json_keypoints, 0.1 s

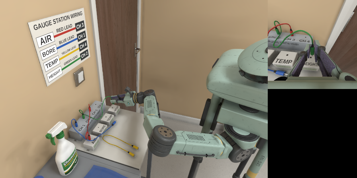R 232 -691 103, 24 -92 -32, -95 -28 11, 12. Base. Camera 932 -78 780, -70 -46 -54, -55 83 0
{"arm": {"points": [204.0, -580.7, 141.3, 247.5, -686.3, 101.3, 217.4, -695.3, 104.8]}, "base": [0.0, 0.0, 0.000]}

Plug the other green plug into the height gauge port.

{"arm": {"points": [201.9, -575.8, 98.2, 241.2, -688.8, 84.7, 221.9, -693.9, 85.5]}, "base": [-0.1, 0.0, 0.000]}
